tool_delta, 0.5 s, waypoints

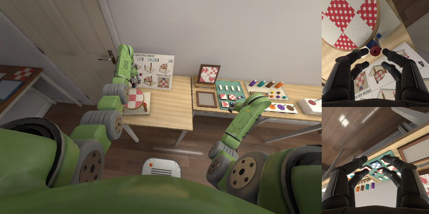R 533 670 359, 25 92 30, -77 0 64, 34, tips 18 -25 146, 18 25 146, -18 25 147, -18 -25 146. L -210 636 607, 0 100 0, -70 0 72, 30, tips 19 23 147, 18 -23 147, -18 -23 146, -18 23 147. Base. Camera 1663, 0 86 51, 100 0 0

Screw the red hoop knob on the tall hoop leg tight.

R500499500500500500499t500500500i500501500m500498499r500502499 L511516500499499365501t500501501i500500500m500500500r500500500 B500500500
